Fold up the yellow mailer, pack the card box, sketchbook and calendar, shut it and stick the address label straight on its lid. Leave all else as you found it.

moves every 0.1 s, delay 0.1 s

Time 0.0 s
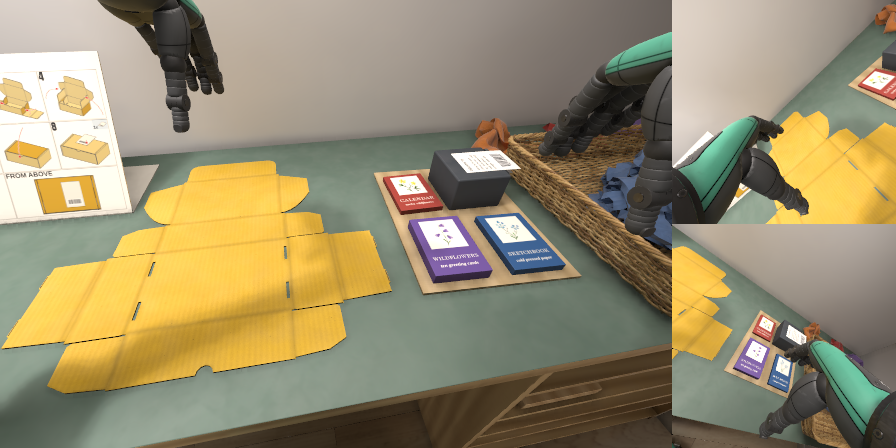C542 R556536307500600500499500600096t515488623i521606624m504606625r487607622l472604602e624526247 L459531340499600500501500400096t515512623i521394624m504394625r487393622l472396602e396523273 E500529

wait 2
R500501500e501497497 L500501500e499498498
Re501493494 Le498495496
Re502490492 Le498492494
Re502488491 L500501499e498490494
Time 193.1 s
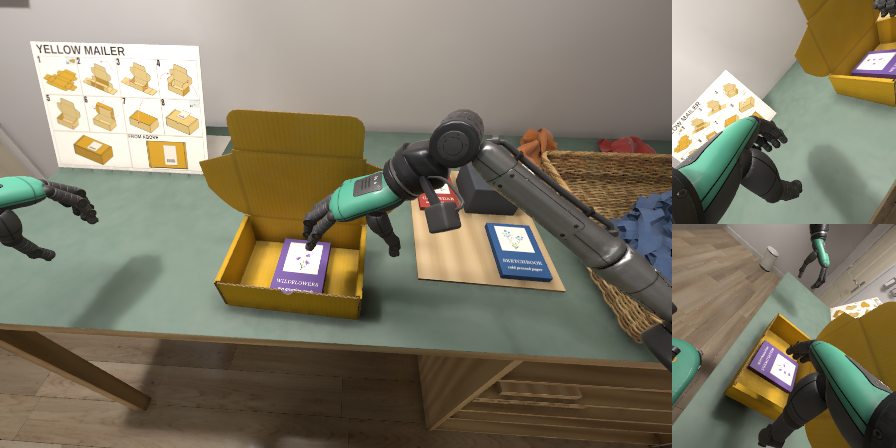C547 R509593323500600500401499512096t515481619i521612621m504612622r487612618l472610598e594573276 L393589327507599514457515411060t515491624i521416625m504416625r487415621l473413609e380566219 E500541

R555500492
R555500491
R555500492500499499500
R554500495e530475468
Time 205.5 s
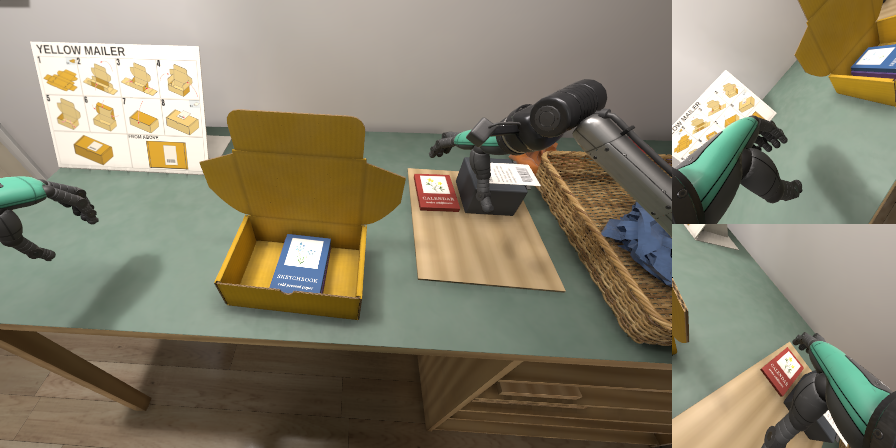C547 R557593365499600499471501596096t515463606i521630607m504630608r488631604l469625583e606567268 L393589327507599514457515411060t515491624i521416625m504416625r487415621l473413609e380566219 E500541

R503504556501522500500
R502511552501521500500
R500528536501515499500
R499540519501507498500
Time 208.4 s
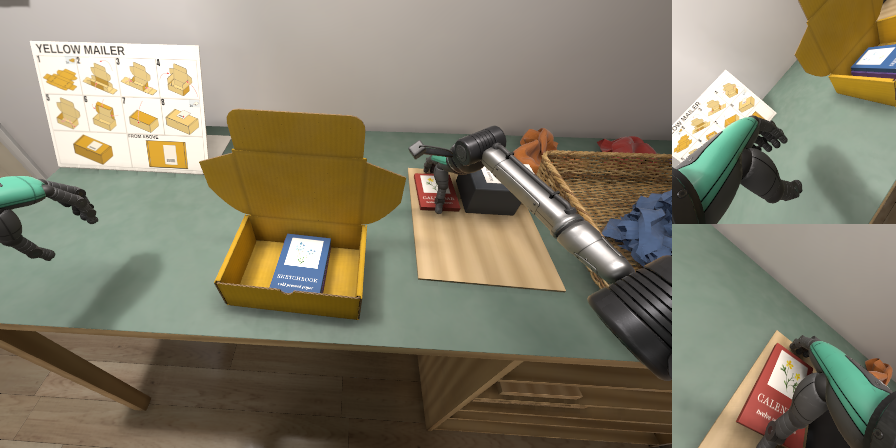C548 R559623390500600500504500600096t515471612i521622613m504623615r488624611l471619590e583571284 L393589327507599514457515411060t515491624i521416625m504416625r487415621l473413609e380565219 E500541

Rt500497498m500494504r499493504l500494505
Rt500497497i500500499m500500499
Rt500500498
Rt500503502i500497501m500496501r500499501l500499500
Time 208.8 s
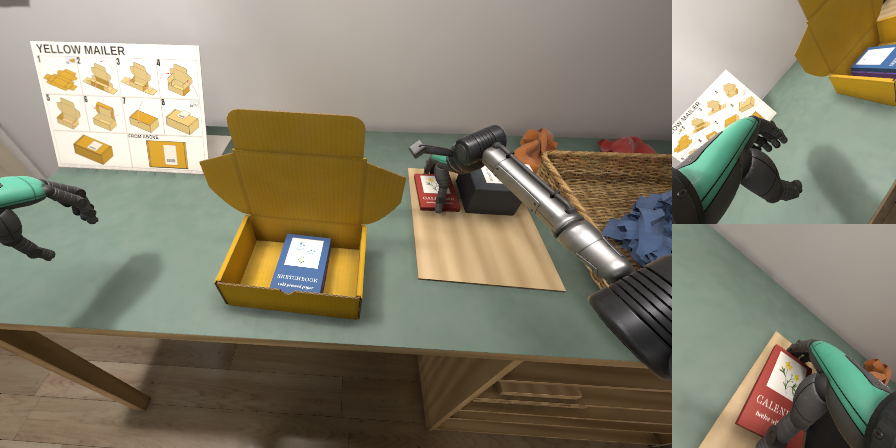C547 R559622390500600500504500600096t515472613i521614619m504616620r487613618l472609599e583571284 L393589327507599514457515411060t515491624i521416625m504416625r487415621l473413609e380565219 E500541

Rt501505503r500496502l500497502
hold
Rt500506502i500495502m500494502r500498501l500499501
Rt499506502i500493503m500494502l500499500
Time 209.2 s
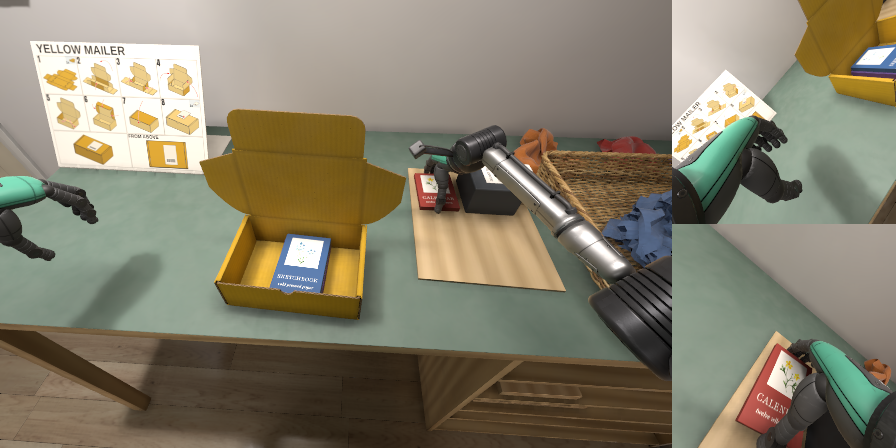C547 R559622390500600500504500600096t516476616i521614620m504616620r487612619l472605602e583571284 L393589327507599514457515411060t515491624i521416625m504416625r487415621l473413609e380565219 E500541

R500500500t498506502i500492503m500493502r501497501
R500493499t497505502i500489504r501494502
R500485499t496506502i500488505
R500479500
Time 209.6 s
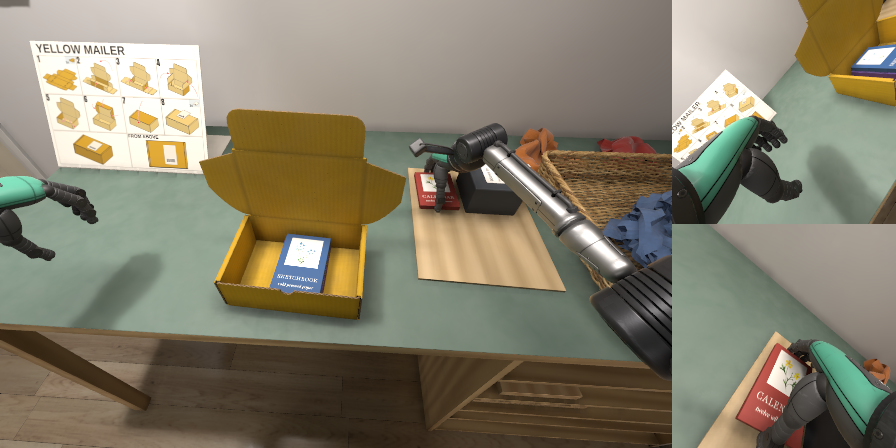C548 R559620390500600500504500600096t516478617i521614619m504614621r487613619l472604602e583571284 L393589327507599514457515411060t515491624i521416625m504416625r487415621l473413609e380565219 E500541

R500480500t497509503i500488504m501495502
R500487500
hold
hold
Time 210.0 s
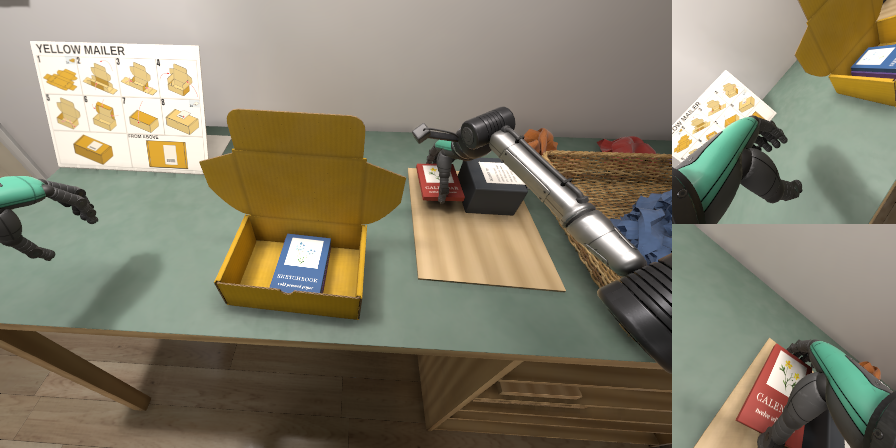C547 R559614390500600500504500600096t515478618i522613620m504613622r488613619l472604602e585569285 L393589327507599514457515411060t515491624i521416625m504416625r487415621l473413609e380565219 E500541

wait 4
R501499500
Rt497509503m500495501r500493502
hold
hold
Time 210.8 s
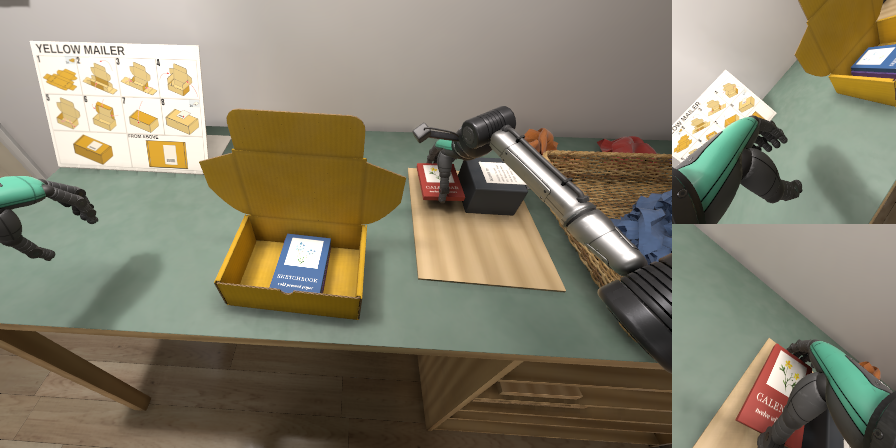C548 R559614390500600500504500600096t515477618i522613620m504613622r488612619l472604602e585569285 L393589327507599514457515411060t515491624i521416625m504416625r487415621l473413609e380565219 E500541

R500482499
R500464499
R500456496501498500500
R499460490500496500500
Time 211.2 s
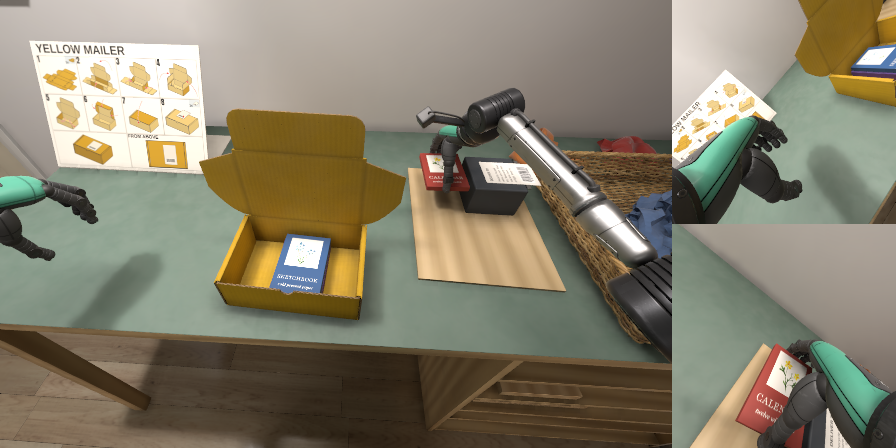C548 R559607390500600500504500600096t515477618i522613620m504613622r487612619l472604602e586567285 L393589327507599514457515411060t515491624i521416625m504416625r487415621l473413609e380565219 E500541

R498472475500490499500t497509502i499488504m500496500e523496488
R496484460500484499500
R496494451499481500500
R496497449499480500500
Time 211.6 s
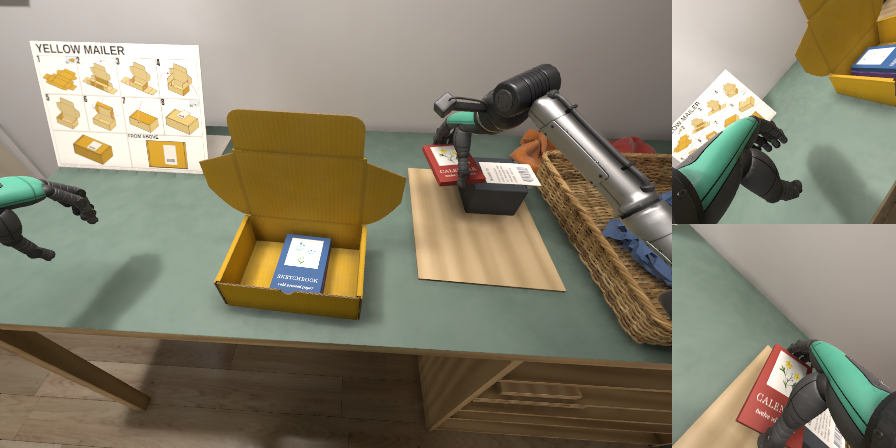C548 R558594378501600501487499599096t515477617i521613620m504613621r487612619l472604602e595565280 L393589327507599514457515411060t515491624i521416625m504416625r487415621l473413609e380565219 E500541

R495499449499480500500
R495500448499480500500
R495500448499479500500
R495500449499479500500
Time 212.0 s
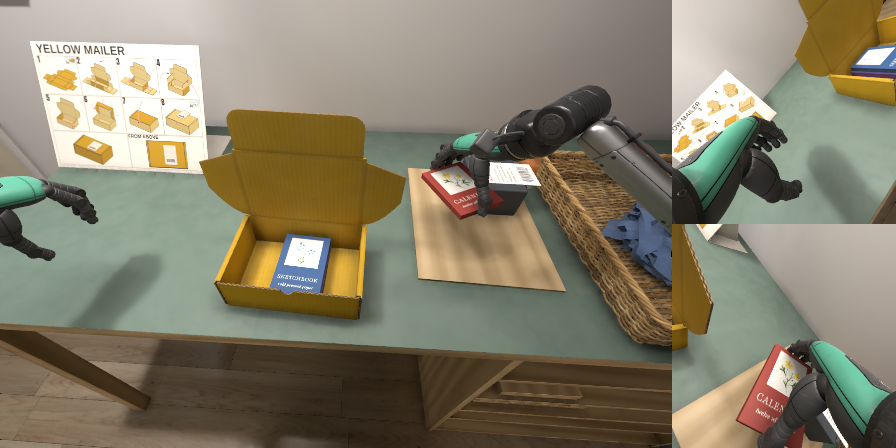C548 R556593356501600501458499591096t515477617i521613620m504613621r487612619l472604602e608567266 L393589327507599514457515411060t515491624i521416625m504416625r487415621l473413609e380565219 E500541

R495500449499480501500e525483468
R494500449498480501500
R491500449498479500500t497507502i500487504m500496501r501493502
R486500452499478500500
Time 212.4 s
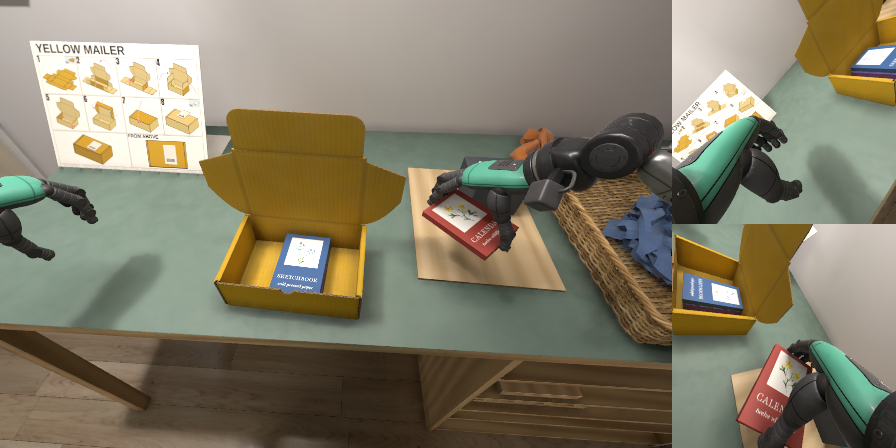C548 R554593334500600501433500574096t515477617i521613620m504613621r487612619l472604602e619560252 L393589327507599514457515411060t515491624i521416625m504416625r487415621l473413609e380565219 E500541

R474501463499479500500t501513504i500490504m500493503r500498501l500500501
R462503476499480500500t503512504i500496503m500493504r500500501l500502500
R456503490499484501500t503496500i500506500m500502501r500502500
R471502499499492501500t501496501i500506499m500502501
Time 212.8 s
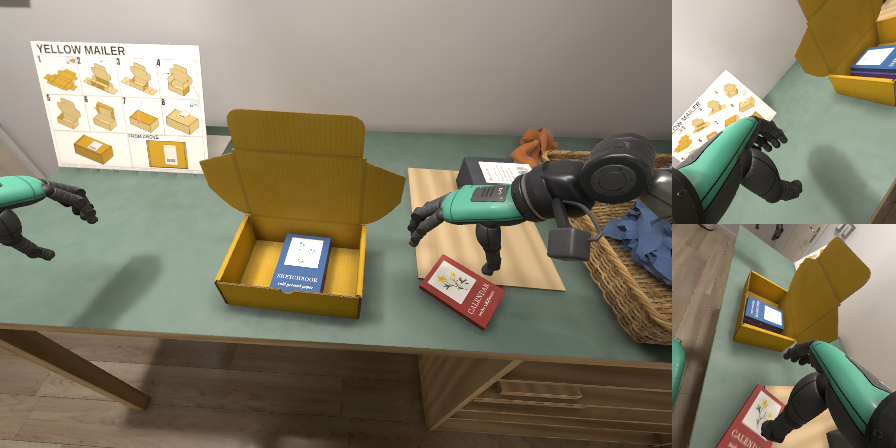C547 R541593320500600501414500551096t515491622i521601625m504605625r488608621l472606601e621559249 L393589327507599514457515411060t515491624i521416625m504416625r487415621l473413609e380565219 E500541

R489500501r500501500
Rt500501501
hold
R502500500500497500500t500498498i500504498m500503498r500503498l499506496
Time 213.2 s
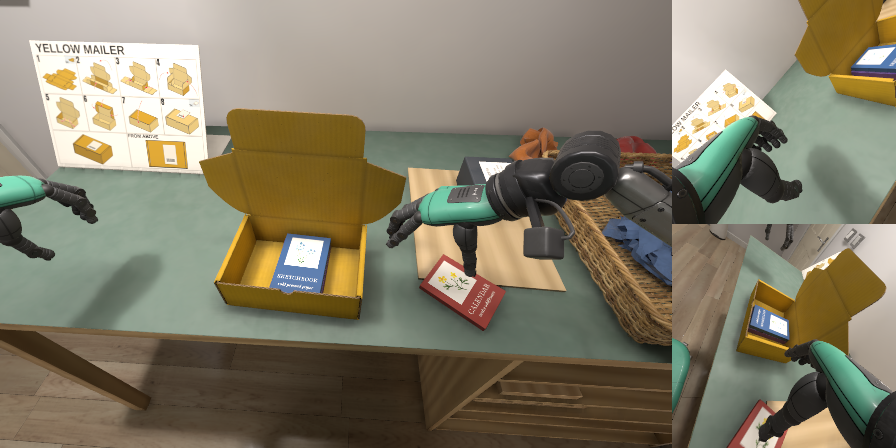C548 R536594320500600500412500547096t515486622i521607624m504608625r488609621l473604602e617564254 L393589327507599514457515411060t515491624i521416625m504416625r487415621l473413609e380565219 E500541

R506501500501488499500t500492496i500507496m500506496r500506496
R511502500501480499500t500493496i500506496l500506496
R514502499501476499500t500496498l500504497
R514502499501476499500l500502498
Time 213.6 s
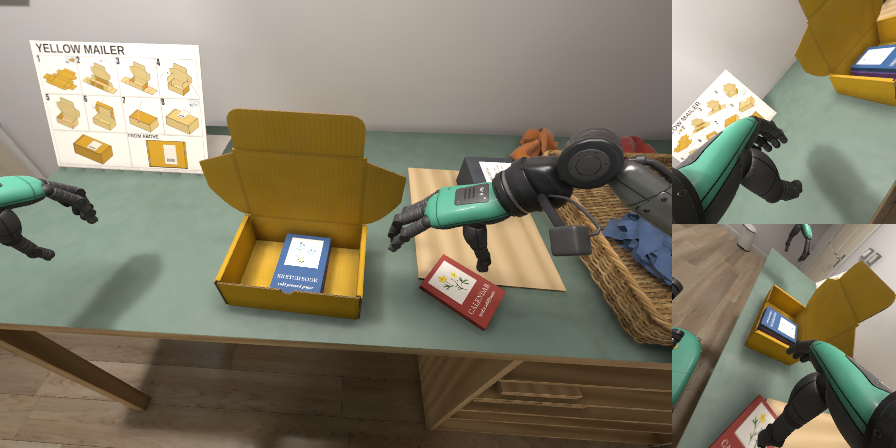C548 R539594320501600501404501528096t515480619i521613620m504614621r488614617l472610598e617563254 L393589327507599514457515411060t515491624i521416625m504416625r487415621l473413609e380565219 E500541

R514503499501476499500
R513503500501476499500
R513503500501476499500
R513503499500476499500
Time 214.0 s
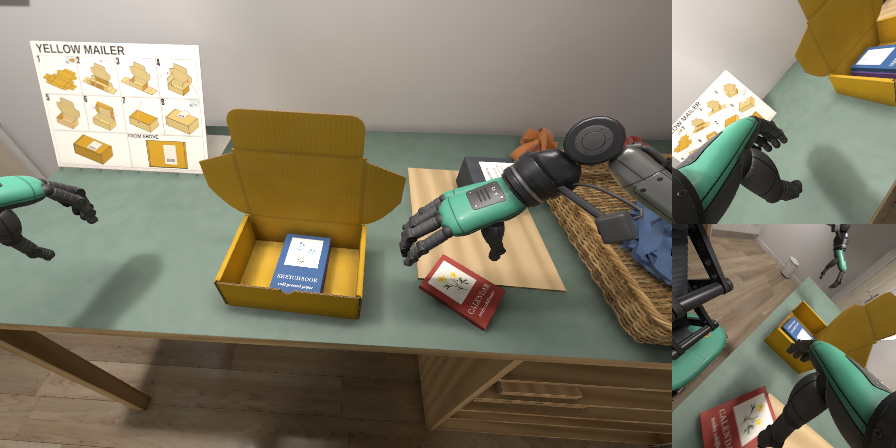C548 R545595320501600503400501492096t515480619i521614619m504614621r488615617l472612597e615564257 L393589327507599514457515411060t515491624i521416625m504416625r487415621l473413609e380565219 E500541

R513502499501476499500
R514502500501476499500
R514503500501476498500
R513505500501477498500
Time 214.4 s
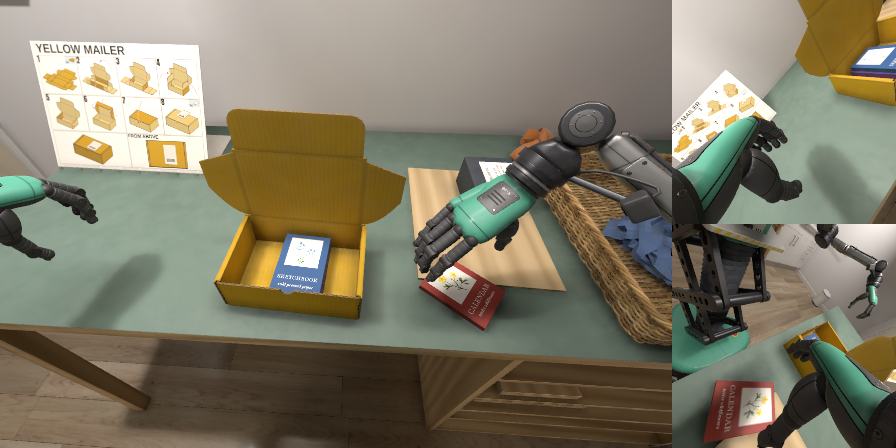C548 R551597320500600505410502457096t515480619i521614619m504614621r488615617l472612597e613565261 L393589327507599514457515411060t515491624i521416625m504416625r487415621l473413609e380565219 E500541

R513507500501477498500
R512511500501478499500e497494509
R510521501501483499500e500494506
R507525501500489499500e498500503
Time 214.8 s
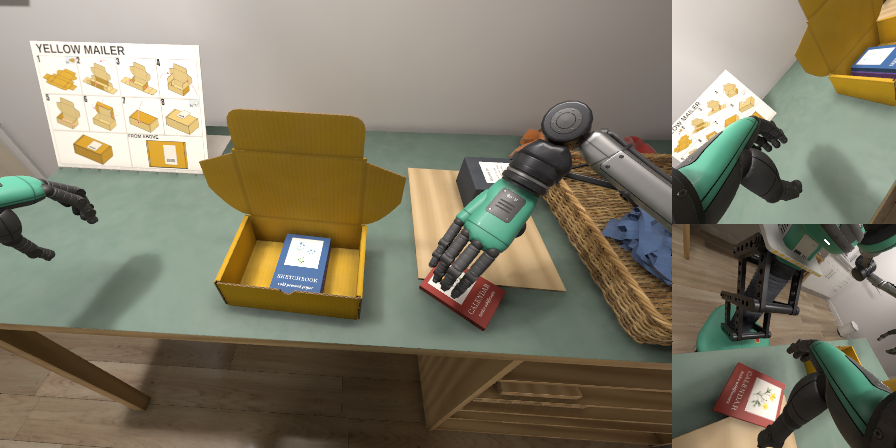C548 R556601320500600506429505430096t515480619i521614619m504614621r488615617l472612597e610564265 L393589327507599514457515411060t515491624i521416625m504416625r487415621l473413609e380566219 E500541

R503517500
R501505500500498500500
R500500500
hold
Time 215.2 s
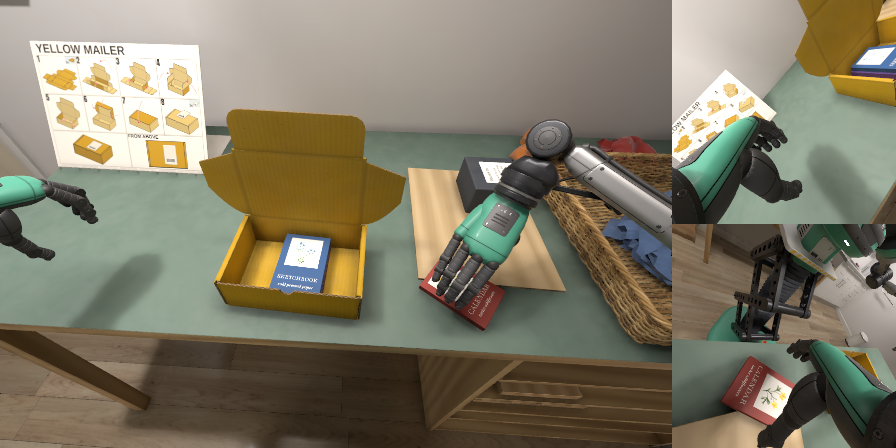C548 R558607320500600506435505424096t515480619i521614619m504614621r488615617l472612597e610564266 L393589327507599514457515411060t515491624i521416625m504416625r487415621l473413609e380565219 E500541

R500503500
R500515501
R500525502
R500525502
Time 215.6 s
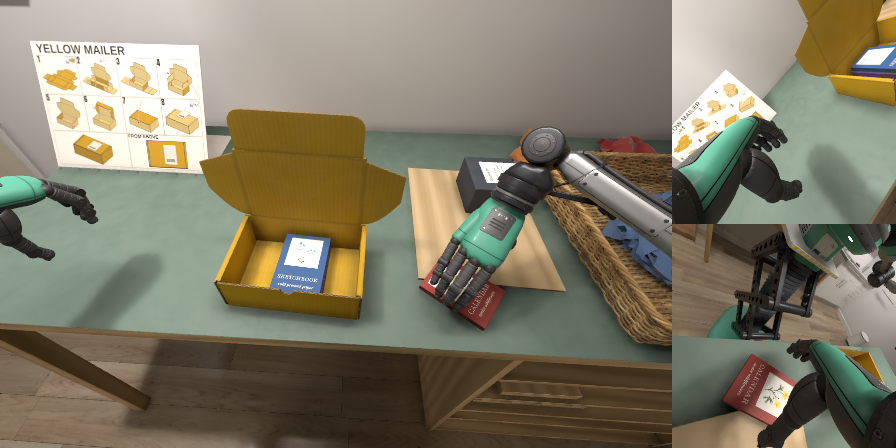C547 R558611320500600506435505424096t515480619i521614619m504614621r488615617l472612597e609565266 L393589327507599514457515411060t515491624i521416625m504416625r487415621l473413609e380565219 E500541

R500521502501501500500
R500517501
R500514501
hold
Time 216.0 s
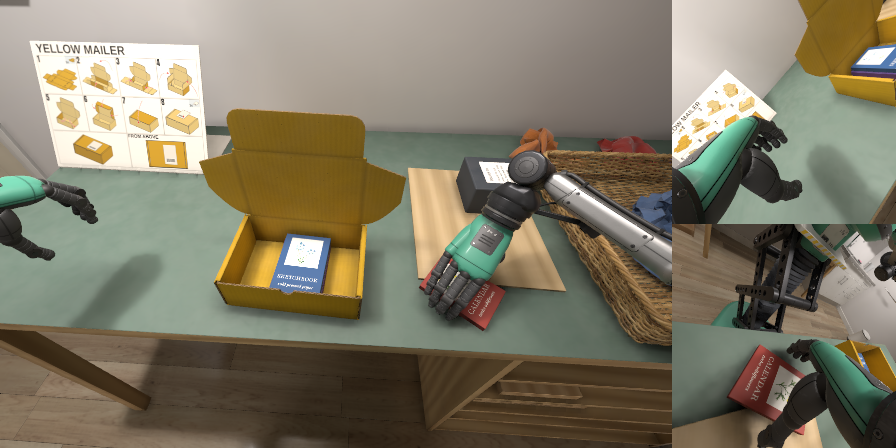C548 R558619321500600507434505425096t515480619i521614619m504614621r488615617l472612597e608568265 L393589327507599514457515411060t515491624i521416625m504416625r487415621l473413609e380565219 E500541

R500502500
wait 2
Rt500505502i500497502m500496502r500497502l500495504
Rt500510505i500491505m500490504r500491505l500491507
Rt500512505i500489505m500488504r500489504l500490507
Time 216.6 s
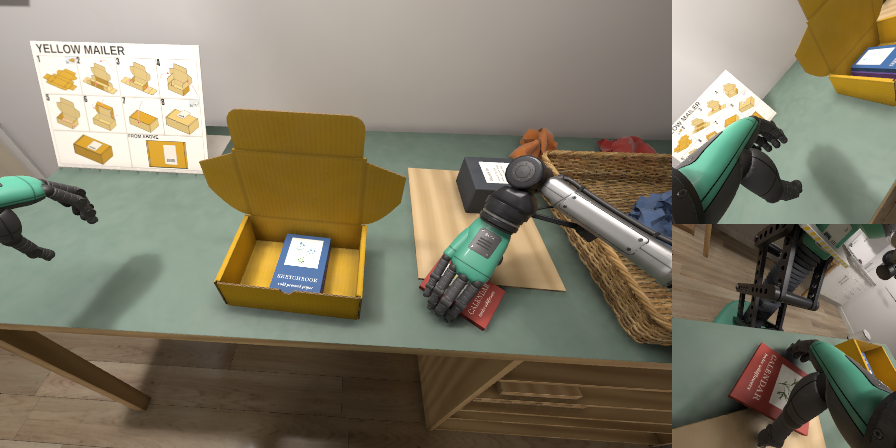C548 R558621321500600507434505425096t515482620i521612620m504612622r488613618l472609599e607569265 L393589327507599514457515411060t515491624i521416625m504416625r487415621l473413609e380565219 E500541

Rt500510504i500488504m500489503r500488503l500491506
Rt500510502i500490502m500490501r500489501l500493504
Ri500491501m500487501r500488500l500492504
Rt500496499i500495500m500495500r500496500l500494503
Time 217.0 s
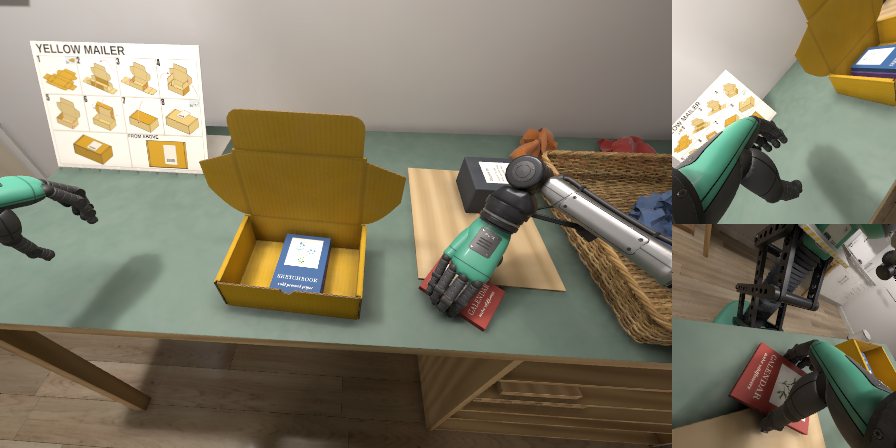C547 R558621321500600507434505425089t515494625i521598625m504598625r488598622l472598606e607569265 L393589327507599514457515411060t515491624i521416625m504416625r487415621l473413609e380565219 E500541

Rt500504501i500499500m500501500r500501500l500497501
Rt499514503i500498501m500501500r500499500
Rt500523503i500496501
Ri500493501m500497500
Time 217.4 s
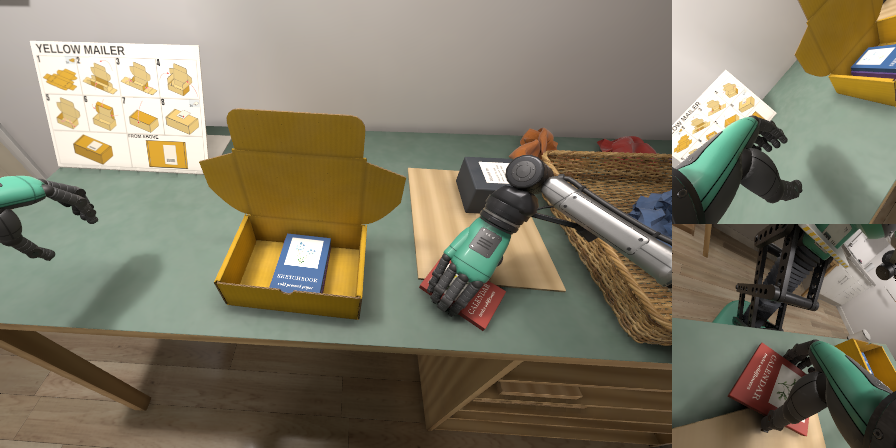C548 R558621321500600507434505425087t515495625i521597626m504598625r488597622l472593607e607569265 L393589327507599514457515411060t515491624i521416625m504416625r487415621l473413609e380565219 E500541

Rt500517502i500491501m500495500r500496501
Rr500495501
hold
Rr500496501
R500496500499500500500
R500483499498500500500
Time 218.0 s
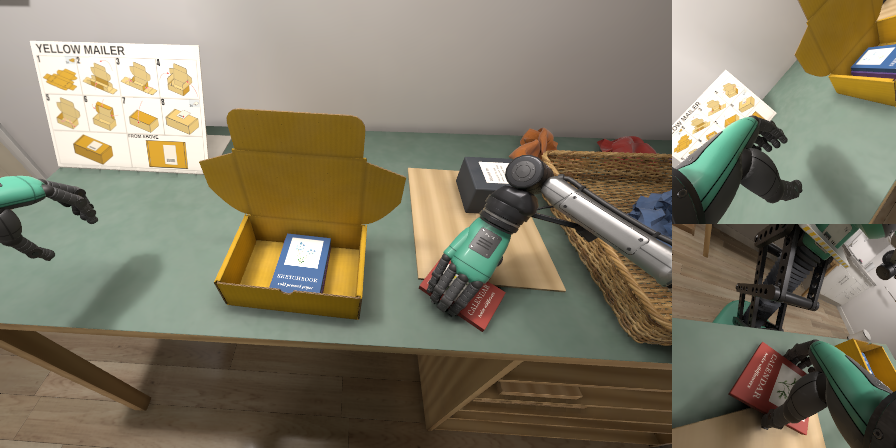C548 R558621321500600507434505425086t516497625i521597625m504598625r488598622l472594607e607569265 L393589327507599514457515411060t515491624i521416625m504416625r487415621l473413609e380565219 E500541

R498471499498501500500
R492465497498506500500
R485465495497512501500
R479469493497518501500t498516501r500497500
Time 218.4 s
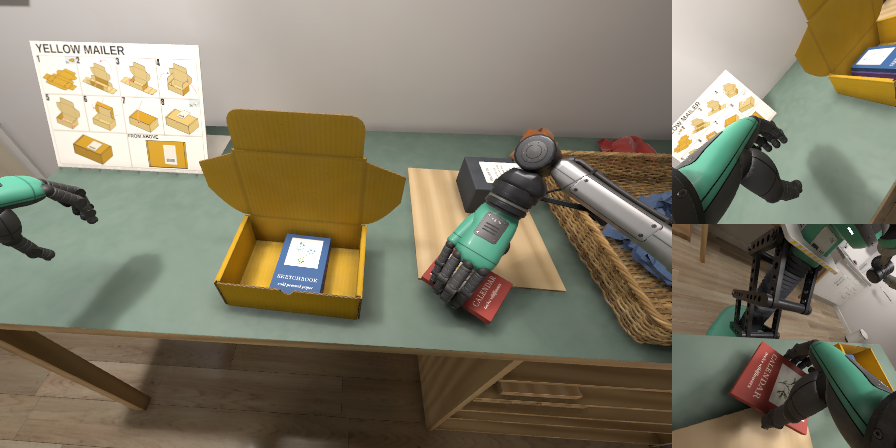C548 R557613321500600505433504426086t516497625i521597625m504598625r488598622l472594607e608566266 L393589327507599514457515411060t515491624i521416625m504416625r487415621l473413609e380565219 E500541

R473474493498522501500
R467478494498523501500e504497497
R463482497498522501500
R457488501499520501500
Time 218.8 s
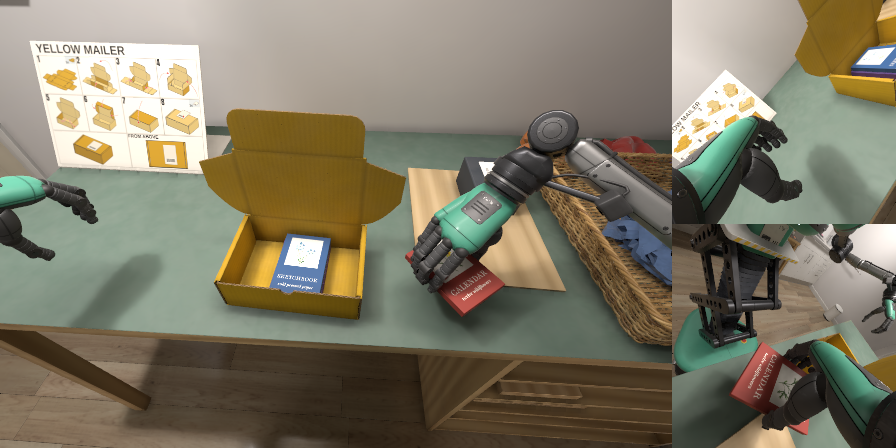C548 R547600318500600501415501447085t515497625i521597625m504598625r487598622l472594607e610565265 L393589327507599514457515411060t515491624i521416625m504416625r487415621l473413609e380565219 E500541

R453493505500518501500
R452497508500516501500
R452499509500514501500
R452500510500513500500
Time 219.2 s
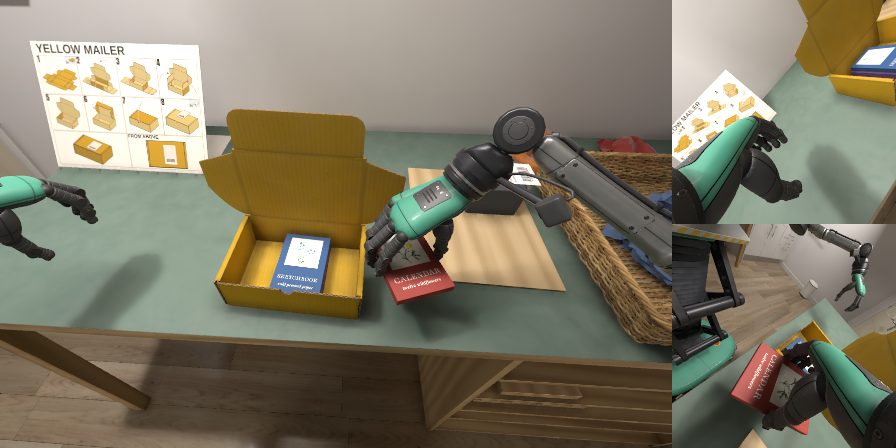C548 R525596319500600500403500477085t514497625i521597625m504598625r487598622l472594607e604568270 L393589327507599514457515411060t515491624i521416625m504416625r487415621l473413609e380565219 E500541

R452500510500513500500
R451501510501514501500
R451501510501514501500t500515502r501496501
R452501510501513500500
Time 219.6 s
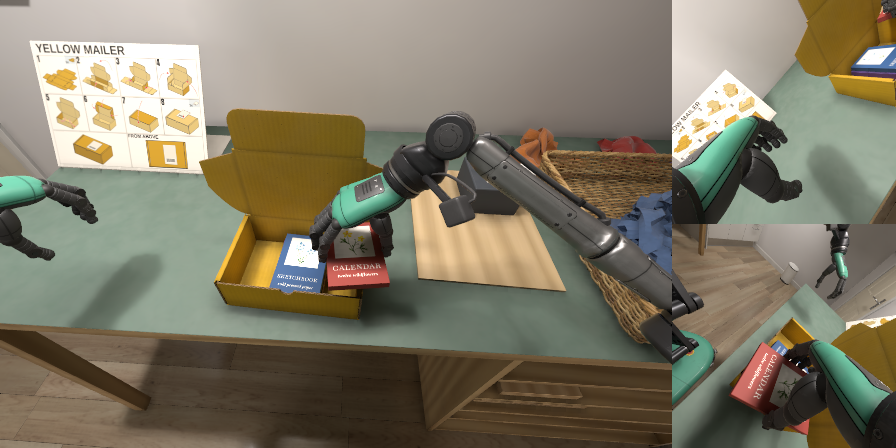C548 R504596323500600499400500497085t514497625i521597625m504598625r487598622l472594607e592571279 L393589327507599514457515411060t515491624i521416625m504416625r487415621l473413609e380565219 E500541

R458500508501511500500
R476500505501507501500
R493500502r500498500
hold
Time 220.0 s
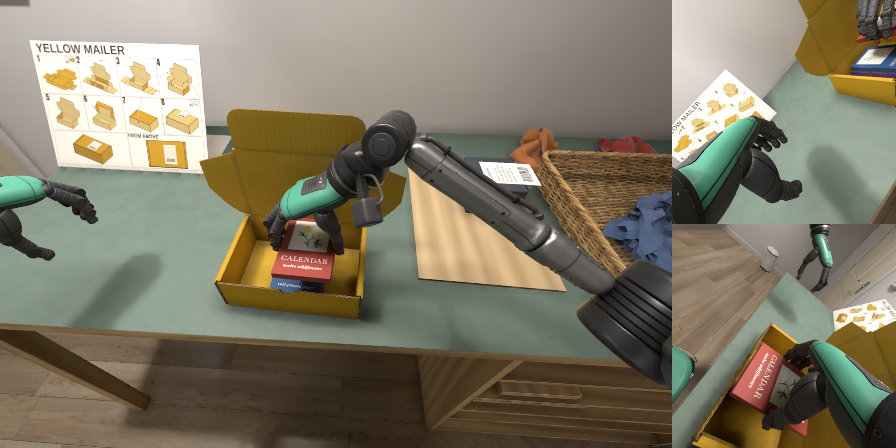C548 R488596326500600500401500512086t515496625i521597625m504597625r488597622l472594607e581573284 L393589327507599514457515411060t515491624i521416625m504416625r487415621l473413609e380565219 E500541

hold
R500500500
hold
R499500500
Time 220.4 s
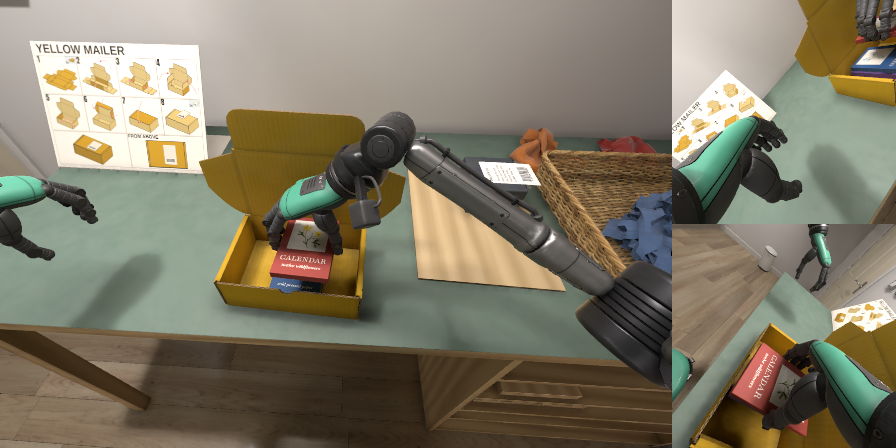C548 R488597327500600500401500513085t515496625i521597625m504597625r488597622l472594607e580573284 L393589327507599514457515411060t515491624i521416625m504416625r487415621l473413609e379565219 E500541

Rt501516502r499497500
R500500500
hold
hold
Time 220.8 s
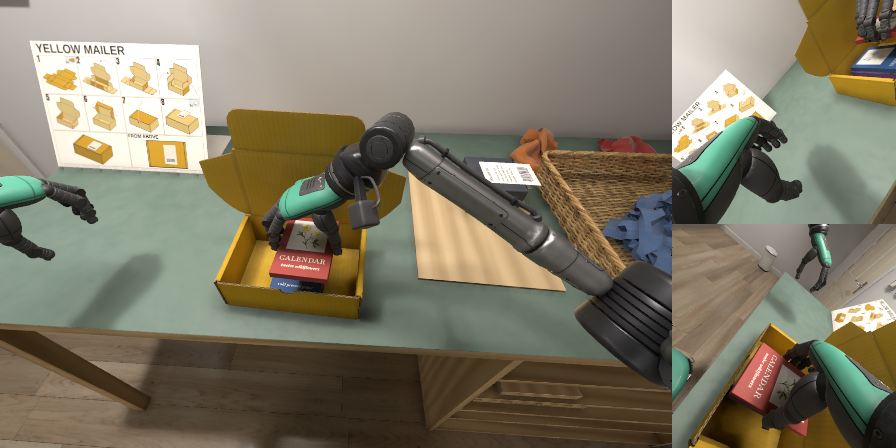C548 R488597327500600500401500513085t515497625i521597625m504597625r488597622l472594607e580573284 L393589327507599514457515411060t515491624i521416625m504416625r487415621l473413609e380565219 E500541

R493506507
R487514513
R488522511
R493526506500500500500
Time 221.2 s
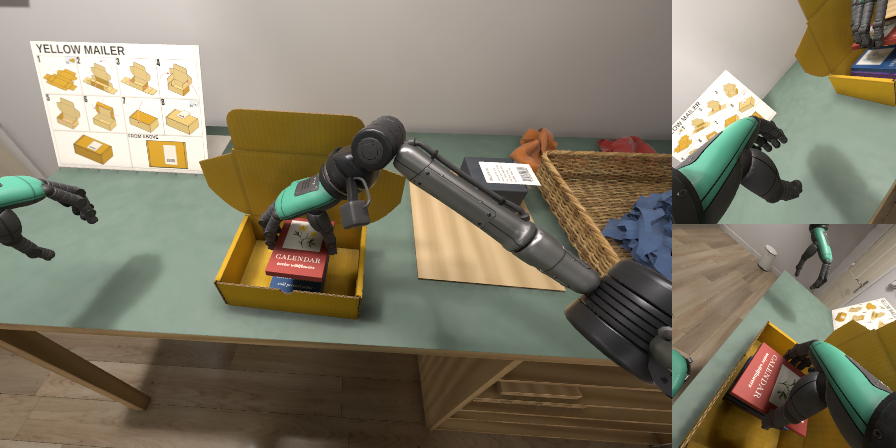C547 R486599329500600500401500513085t515497625i521597625m504597625r487597622l472594607e577573285 L393589327507599514457515411060t515491624i521416625m504416625r487415621l473413609e380565219 E500541

R498524502
R500519501
R501514500
R500511500
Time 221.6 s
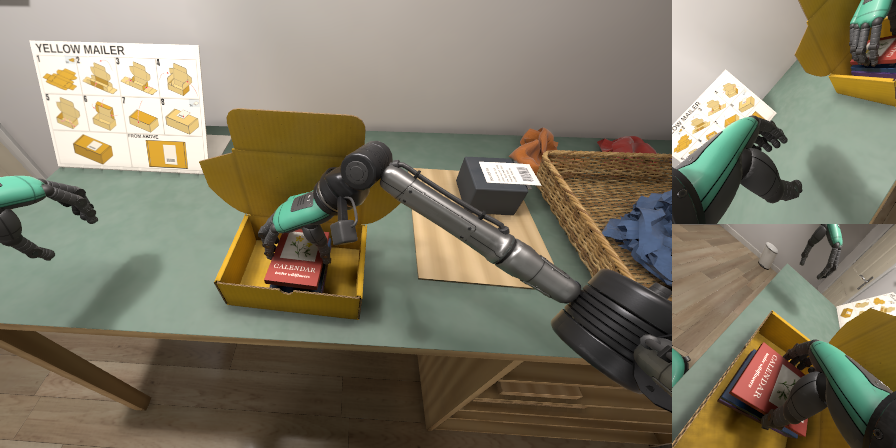C548 R483610331500600500401500512085t515497625i521597625m504597625r487597622l472594607e575577283 L393589327507599514457515411060t515491624i521416625m504416625r487415621l473413609e380565219 E500541

R500506500
R500502500
hold
hold
Rt500508501i499496501m500498500r500498500
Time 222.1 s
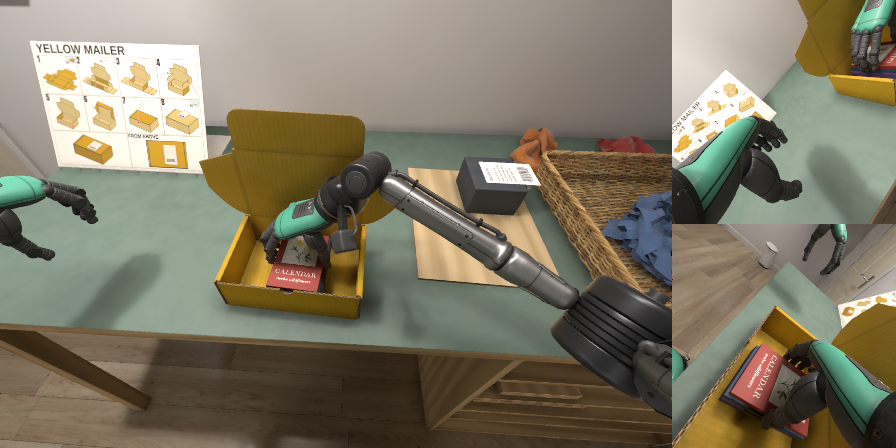C548 R483613331500600500401500512086t515496625i521597625m504597625r487597622l472594607e575578283 L393589327507599514457515411060t515491624i521416625m504416625r487415621l473413609e380565219 E500541

Rt500499500i500499500m500499500r500499500
Ri500501500m500501500r500501500l500501500
Rt500499500i500502500m500502500r500502500l500502499
Rt500499500i500503500m500503500r500503500l500503499
Rt500498500i500503500m500503500r500503500l500502499
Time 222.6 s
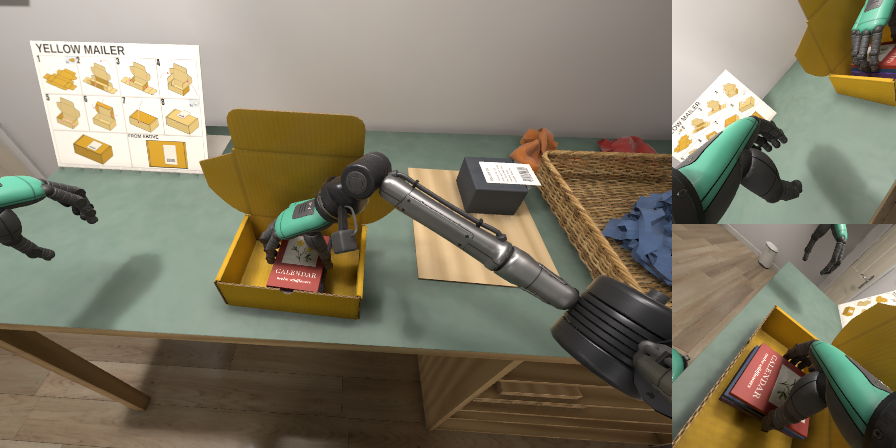C548 R483613331500600500401500512090t516494625i521599625m504599625r487598621l472595607e575578283 L393589327507599514457515411060t515491624i521416625m504416625r487415621l473413609e380565219 E500541

Rt500492497i500508498m500509499r500509499l500509495
Rt500490496i500509497m500510498r500511498
Rl500510494
hold
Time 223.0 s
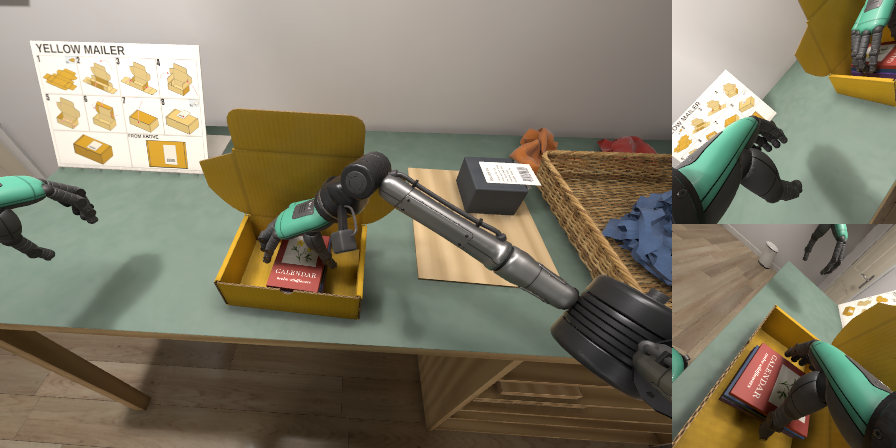C548 R483613331500600500401500512096t516485622i521608623m504608624r487609620l473600605e575578283 L393589327507599514457515411060t515491624i521416625m504416625r487415621l473413609e380565219 E500541

hold
hold
hold
hold
Rt500501500l499504498
